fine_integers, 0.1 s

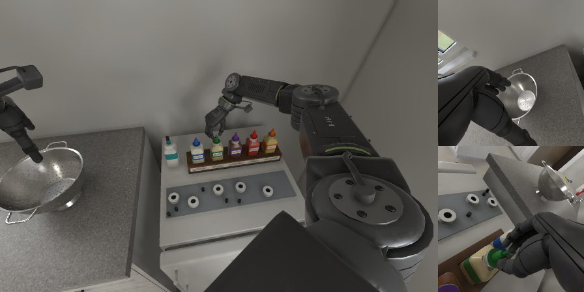R 528 -410 166, 0 0 -100, 18 98 0, 17, tips 13 23 105, 20 54 106, 5 53 106, -8 36 47, -18 35 43. L 511 31 447, 0 0 -100, -100 0 0, 81, tips 13 10 103, 18 -89 104, 3 -90 105, -11 -90 102, -24 -88 86. Base. Head -42 47. Camera 115 -55 691, 51 -45 -73, -67 -75 0
52845,-40987,16550,-2781,-31287,37,1726,1297,2344,10492,1977,5384,10571,512,5277,10574,-844,3578,4698,-1820,3472,4314,51059,3106,44726,22221,-22198,-50,8060,1266,1033,10331,1773,-8901,10426,333,-8951,10525,-1054,-9011,10210,-2366,-8786,8575,0,0,0,-7278,8194

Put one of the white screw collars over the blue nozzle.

52592,-39605,19583,-2775,-31277,22,4250,1297,965,10493,1977,6820,10571,512,6822,10574,-843,3425,5164,-1820,3272,4712,51018,3146,44746,22220,-22195,-51,8060,1266,1033,10331,1773,-8901,10426,333,-8951,10525,-1054,-9011,10210,-2366,-8786,8575,-23,2,0,-7263,8176
